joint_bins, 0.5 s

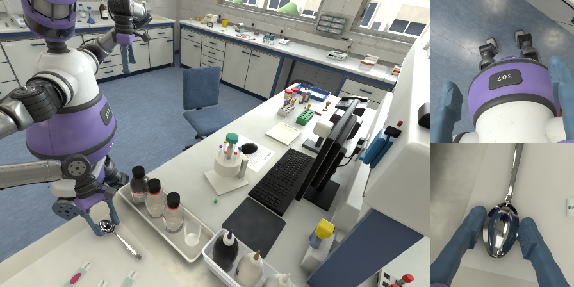R joints 98 114 -116 137 -136 73 -109, 299 -536 960, 34 -39 -86, -64 -76 9, 38. L joints 128 8 -80 93 -51 101 -87, 307 -29 1295, 0 0 -100, 0 -100 0, 100. Torso joints 287. Camera 531 -937 1609, 15 78 -61, 99 -10 11

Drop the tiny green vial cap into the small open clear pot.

128 128 128 128 128 128 129 132 128 128 128 128 128 128 128 255 128
